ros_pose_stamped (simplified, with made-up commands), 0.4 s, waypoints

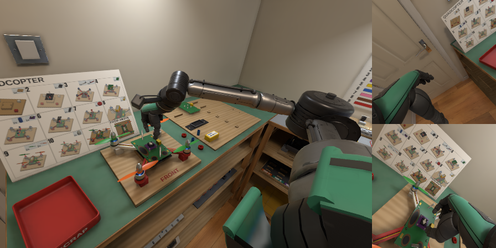R 502 -317 984, 0 0 -100, 100 -4 0, 22, tips 15 21 124, 15 72 125, 6 44 75, -10 40 66, -21 39 60. L 432 286 1086, 1 0 -100, -100 1 -1, 96, tips 15 12 123, 21 -106 124, 4 -106 125, -13 -107 122, -28 -104 102. Base. Head -46 26. Camera 127 -66 1303, 56 -64 -52, -71 -70 10
right_pose: {position: {x: 0.5020, y: -0.3171, z: 0.9840}, orientation: {x: -0.721, y: -0.693, z: -0.001, w: 0.002}}
right_gripper: {position: 0.0217}
right_thumb: {thumb_x: 0.0152, thumb_y: 0.0211, thumb_z: 0.1245}
right_index: {index_x: 0.0150, index_y: 0.0721, index_z: 0.1252}
right_middle: {middle_x: 0.0064, middle_y: 0.0435, middle_z: 0.0746}
right_ring: {ring_x: -0.0097, ring_y: 0.0399, ring_z: 0.0658}
right_little: {little_x: -0.0212, little_y: 0.0391, little_z: 0.0595}
left_pose: {position: {x: 0.4318, y: 0.2863, z: 1.0857}, orientation: {x: -0.705, y: 0.709, z: -0.003, w: 0.005}}
left_gripper: {position: 0.0960}
left_thumb: {thumb_x: 0.0151, thumb_y: 0.0120, thumb_z: 0.1231}
left_index: {index_x: 0.0211, index_y: -0.1057, index_z: 0.1242}
left_middle: {middle_x: 0.0040, middle_y: -0.1062, middle_z: 0.1253}
left_ring: {ring_x: -0.0125, ring_y: -0.1069, ring_z: 0.1215}
left_little: {little_x: -0.0281, little_y: -0.1044, little_z: 0.1022}
base: {forward: 0.0000, left: 0.0000, turn_left: 0.000}
head: {pan: -0.798, tilt: 0.455}

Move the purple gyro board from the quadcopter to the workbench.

right_pose: {position: {x: 0.5023, y: -0.3149, z: 0.9398}, orientation: {x: -0.718, y: -0.696, z: 0.000, w: 0.007}}
right_gripper: {position: 0.0213}
right_thumb: {thumb_x: 0.0153, thumb_y: 0.0215, thumb_z: 0.1249}
right_index: {index_x: 0.0152, index_y: 0.0720, index_z: 0.1251}
right_middle: {middle_x: 0.0063, middle_y: 0.0435, middle_z: 0.0749}
right_ring: {ring_x: -0.0097, ring_y: 0.0403, ring_z: 0.0658}
right_little: {little_x: -0.0210, little_y: 0.0391, little_z: 0.0599}
left_pose: {position: {x: 0.4319, y: 0.2863, z: 1.0857}, orientation: {x: -0.705, y: 0.710, z: -0.003, w: 0.005}}
base: {forward: 0.0000, left: 0.0001, turn_left: 0.000}
head: {pan: -0.796, tilt: 0.455}
